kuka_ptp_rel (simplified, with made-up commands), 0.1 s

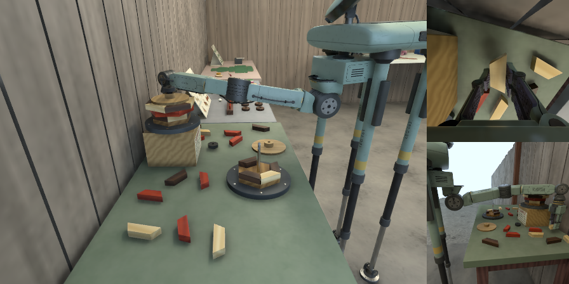R joints 8 102 99 44 75 92 -45, 823 -342 58, 0 0 -100, -11 -99 0, 29. Torso joints 608. Base. Camera 943 905 531, -23 -88 -42, -96 27 -4

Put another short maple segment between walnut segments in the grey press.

PTP_REL {A1 -3.41, A2 1.07, A3 -0.72, A4 7.16, A5 -0.39, A6 -0.76, A7 -2.30}
GRIP(21.1)
